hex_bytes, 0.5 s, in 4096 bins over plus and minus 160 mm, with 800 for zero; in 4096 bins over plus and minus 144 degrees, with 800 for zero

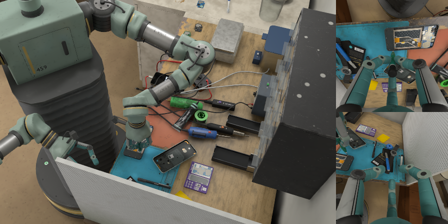R -250 1118 552, 78 50 -38, -51 15 -85, 36, tips 0 -26 146, 23 13 147, -22 12 146. L -89 1166 675, 0 100 0, -14 0 99, 6, tips 0 14 146, 10 -5 146, -8 -3 146. Base. Camera 1259, 1 82 58, 100 -1 0

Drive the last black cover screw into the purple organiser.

800800800800800800BF98008008008008008008008008007D87FE7FE800800545C2F800800800800800800800800800800800800
